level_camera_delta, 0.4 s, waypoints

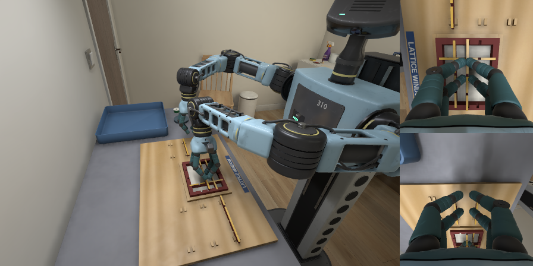R -36 448 717, 2 100 -8, 97 0 23, 9, tips 19 -13 131, 19 13 131, -19 13 131, -19 -13 131. L 26 472 474, 8 94 -33, -97 0 -23, 0, tips 19 5 131, 19 -8 131, -19 -7 132, -19 10 131. Base. Camera 518, 1 55 84, 100 -2 0

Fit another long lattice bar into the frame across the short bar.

R500500500500500500499t500500500i500500500m500500500r500500500 L500504499t500498499i500503498m500506498r500493498 B500500500
